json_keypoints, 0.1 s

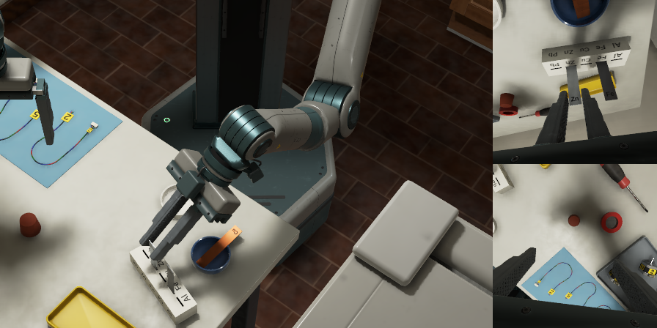R 561 -432 214, 0 0 -100, 0 -100 0, 128. L 708 -190 98, 39 -59 -70, 83 55 0, 23. Camera 1414 -118 1309, -59 6 -81, 4 100 5
{"right": {"points": [560.8, -432.4, 333.8, 560.6, -358.1, 214.0, 560.6, -506.1, 213.6]}, "left": {"points": [660.4, -118.7, 182.4, 725.4, -177.9, 98.1, 689.9, -201.4, 97.9]}}

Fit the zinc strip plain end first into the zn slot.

{"right": {"points": [561.0, -432.4, 333.5, 560.9, -358.2, 213.7, 560.8, -506.2, 213.4]}, "left": {"points": [660.9, -118.8, 181.7, 730.3, -174.9, 97.2, 686.0, -204.2, 97.0]}}
